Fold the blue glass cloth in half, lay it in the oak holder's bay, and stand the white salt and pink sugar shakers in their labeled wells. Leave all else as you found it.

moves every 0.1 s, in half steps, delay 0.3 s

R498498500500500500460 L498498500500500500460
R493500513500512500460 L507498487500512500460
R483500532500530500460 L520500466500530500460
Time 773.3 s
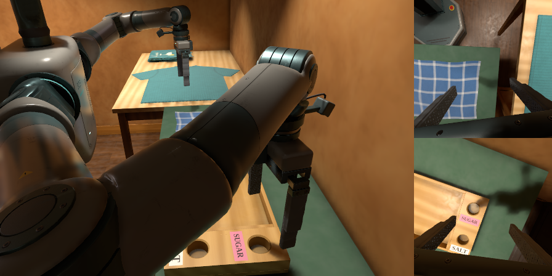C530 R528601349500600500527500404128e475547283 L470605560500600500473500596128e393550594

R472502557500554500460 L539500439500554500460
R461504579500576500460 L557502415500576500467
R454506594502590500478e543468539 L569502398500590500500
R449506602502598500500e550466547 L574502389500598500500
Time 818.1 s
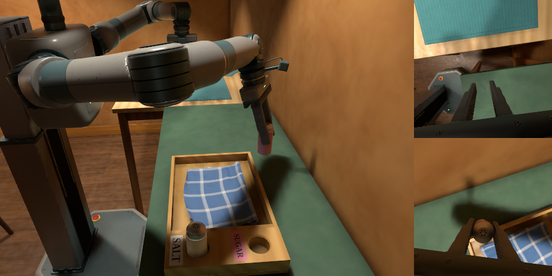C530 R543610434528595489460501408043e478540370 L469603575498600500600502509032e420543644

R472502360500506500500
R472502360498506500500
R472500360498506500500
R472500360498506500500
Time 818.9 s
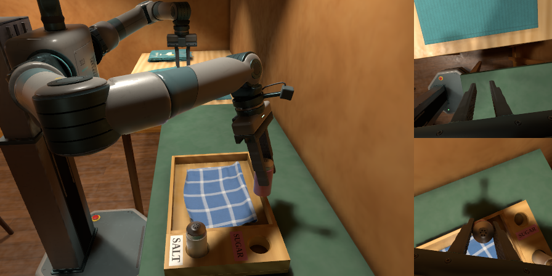C530 R535611388526596487455500411043e452545341 L469602575498600500600502509032e420543644

R479518400
R486530433
R490526467
R494516487500502500500
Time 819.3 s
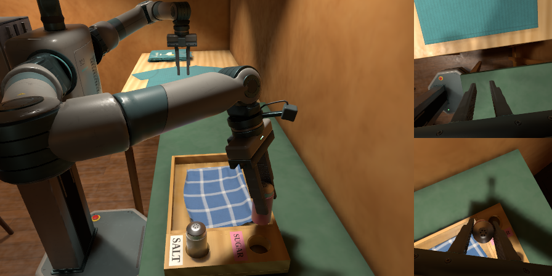C530 R531612366526596487452501412043e439549332 L469602575498600500600502509032e420543644

hold
hold
hold
hold
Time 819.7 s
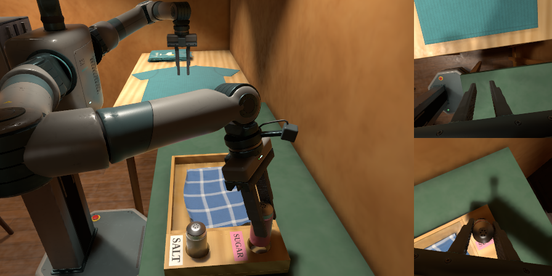C530 R529617357525596486451500413043e435551330 L469602575498600500600502509032e420543643

hold
hold
R498496504
hold
R498496504
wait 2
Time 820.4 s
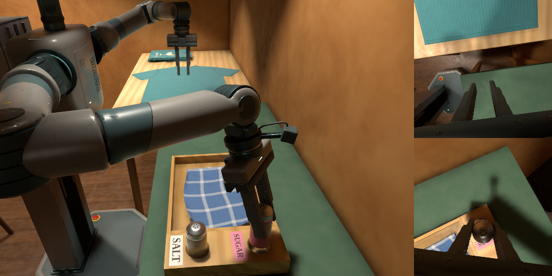C530 R529617357525596486450500413043e435551330 L469602575498600500600502509032e420543643

R498510500
R496526500
R496536500
R496540500
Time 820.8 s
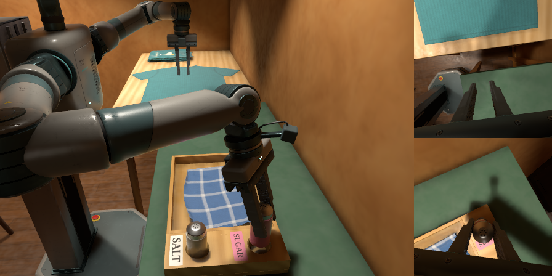C530 R529617357525596486450500413043e435551330 L469602575498600500600502509032e420543643

R498540502
R498536502
R498524502
hold
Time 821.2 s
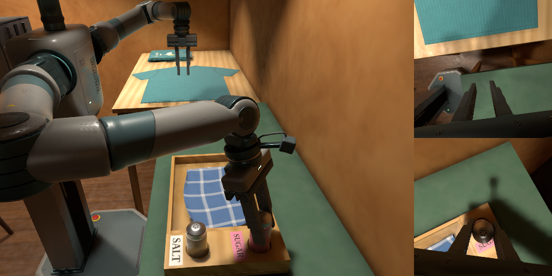C530 R529623357525596486450500413043e435553330 L469602575498600500600502509032e420543643

hold
hold
hold
R498500500500500500533
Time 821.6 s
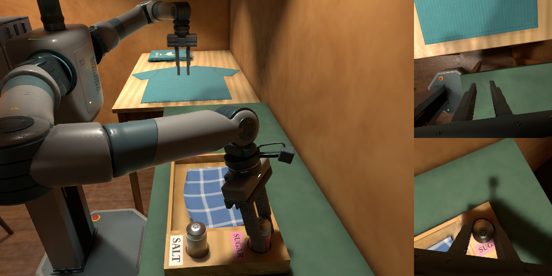C530 R529627357525596486450500413043e435554330 L469602575498600500600502509032e420543643

hold
hold
hold
R496494502
R491474505
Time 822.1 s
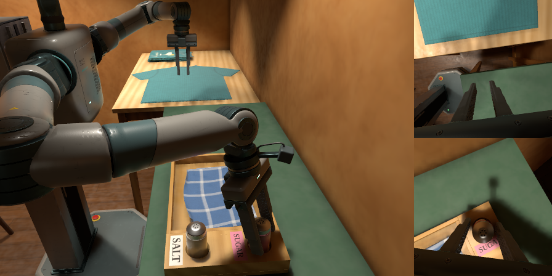C530 R529627357526596486450500413075e435555330 L469602575498600500600502509032e420543643

R485448508
R477422511
R471406511e485474496
R463398512e481472494
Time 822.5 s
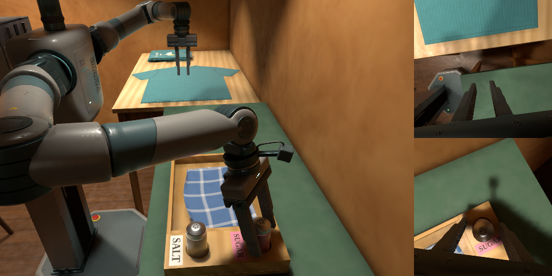C530 R528626358526596486450500413076e435554330 L469603575498600500600502509032e420543643

R457394511
R453396507
R452400505
R458416503
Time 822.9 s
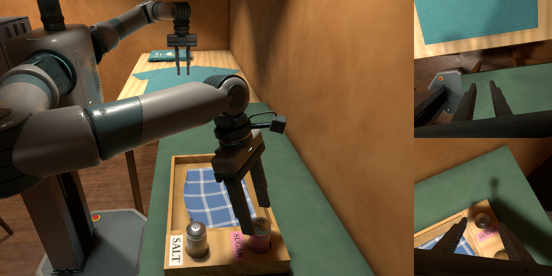C530 R524611360526595486450501413076e432551329 L469602575498600500600502509032e420543643

R466434502
R478460500
hold
R494492501
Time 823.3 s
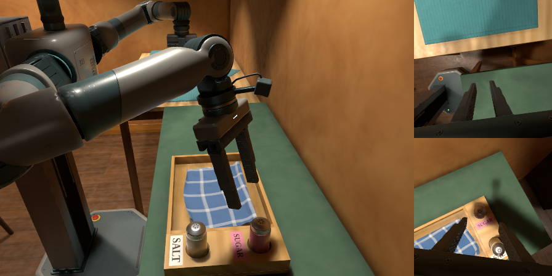C530 R517596360526595486450501413076e428548327 L469602575498600500600502509032e420543643

hold
hold
hold
hold
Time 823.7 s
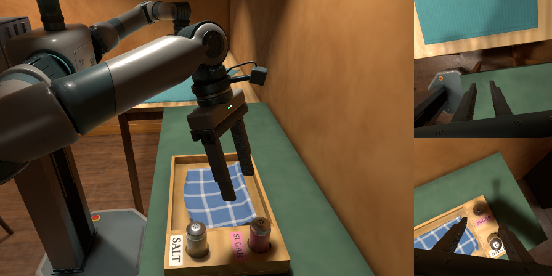C530 R515592360526596486450500413076e427548327 L469602575498600500600502509032e420543643

hold
hold
hold
hold
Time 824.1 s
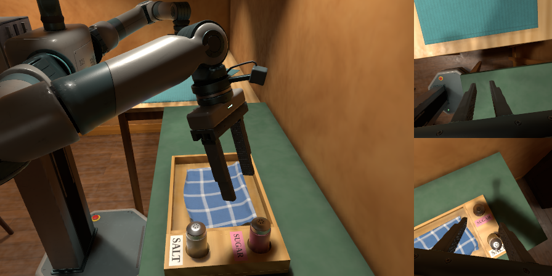C530 R515592360526596486450500413076e427547327 L469602575498600500600502509032e420543643

hold
hold
hold
hold
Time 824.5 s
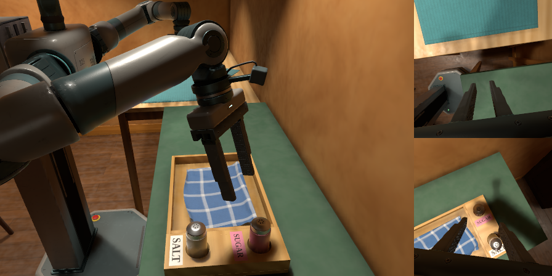C530 R515592360526596486450500413076e427547327 L469602575498600500600502509032e420543643

done
